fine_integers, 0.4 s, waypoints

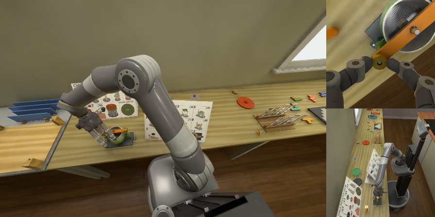R 440 438 179, 1 0 -100, -83 -55 -1, 22, tips 0 -26 176, 30 122 159, 0 20 178, -30 124 157. Base. Head -16 52. Camera 13 136 825, 60 -17 -78, -28 -96 0
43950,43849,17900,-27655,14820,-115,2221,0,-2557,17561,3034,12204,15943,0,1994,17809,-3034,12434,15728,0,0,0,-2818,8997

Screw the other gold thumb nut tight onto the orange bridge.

43954,43871,17949,-26036,17524,-123,469,0,-1157,17161,3034,11030,16824,0,-6,17009,-3034,11124,16772,19,0,-1,-2804,8991
